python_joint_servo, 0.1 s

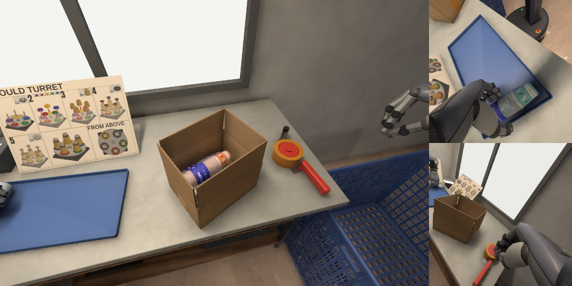R joints 32 52 14 105 94 -98 -11, 467 -344 1108, 5 33 -94, 74 62 26, 0, tips 15 41 124, 21 51 126, 4 49 125, -12 51 122, -28 53 109. L joints 89 84 -113 58 112 -73 -109, 356 704 847, -10 46 -88, -18 86 47, 62, tips 15 -8 125, 21 -85 125, 4 -85 125, -13 -86 121, -27 -88 109. Torso joints 679. Base. Head 4 46. Camera 130 5 1392, 70 4 -72, 6 -100 0
right.servo_j([0.563, 0.911, 0.246, 1.841, 1.646, -1.708, -0.198])
right.gripper.move(0.000)
right.move_thumb(0.015, 0.041, 0.124)
right.move_index(0.021, 0.051, 0.126)
right.move_middle(0.004, 0.049, 0.125)
right.move_ring(-0.012, 0.051, 0.122)
right.move_little(-0.028, 0.053, 0.109)
left.servo_j([1.555, 1.465, -1.975, 1.014, 1.953, -1.266, -1.904])
left.gripper.move(0.062)
left.move_thumb(0.015, -0.008, 0.125)
left.move_index(0.021, -0.085, 0.125)
left.move_middle(0.004, -0.085, 0.125)
left.move_ring(-0.013, -0.086, 0.121)
left.move_little(-0.027, -0.088, 0.109)
torso.move(0.679)
base.move(0.000, 0.000, 0.000)
head.move(0.062, 0.800)

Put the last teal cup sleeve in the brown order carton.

right.servo_j([0.561, 0.911, 0.248, 1.842, 1.647, -1.708, -0.198])
right.move_thumb(0.015, 0.043, 0.123)
right.move_index(0.021, 0.049, 0.125)
right.move_little(-0.028, 0.054, 0.109)
left.servo_j([1.499, 1.449, -1.985, 0.998, 2.001, -1.207, -1.937])
left.move_index(0.021, -0.086, 0.125)
